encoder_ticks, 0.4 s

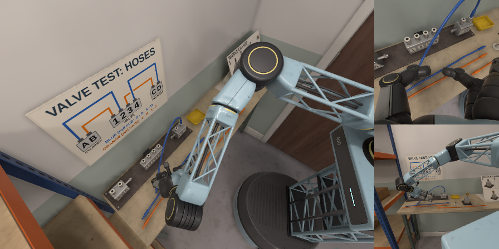R joints 12 79 63 99 69 -97 48, 765 181 113, 42 -57 -71, -78 -62 4, 24, tips 0 -25 158, 30 125 157, 0 23 160, -30 122 159. Torso joints 619. Camera 624 401 831, 16 -55 -82, -96 -30 1
2180,2943,2768,3169,2828,945,2599,24,0,-25,158,30,125,157,0,23,160,-30,122,159,619

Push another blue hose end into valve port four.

2092,3027,2801,2933,2920,948,2535,24,0,-24,158,30,124,158,0,23,161,-30,126,156,621
